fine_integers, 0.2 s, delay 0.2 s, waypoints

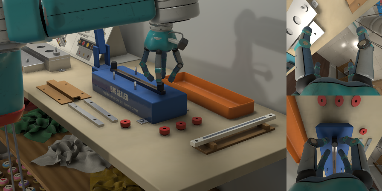R 487 -211 105, -1 1 -100, -64 76 1, 36, tips 0 -25 123, 24 0 123, 0 24 123, -24 0 123. L 339 337 191, 0 0 -100, 0 -100 0, 126, tips 0 73 123, 73 0 123, 0 -73 123, -73 0 123. Camera -275 -1090 495, 58 73 -35, 78 -63 -2
48739,-21052,10485,10757,-29482,-175,3559,0,-2477,12336,2437,0,12296,0,2422,12336,-2431,0,12323,33922,33661,19079,-31411,2,32,12610,0,7273,12311,7281,0,12308,0,-7280,12308,-7280,0,12308

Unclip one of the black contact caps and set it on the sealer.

48687,-21018,8520,10880,-29424,-148,2393,0,-1877,12336,1937,0,12296,0,1822,12336,-1931,0,12324,33966,33627,19111,-31407,3,19,12610,0,7274,12311,7281,0,12308,0,-7281,12308,-7280,0,12308
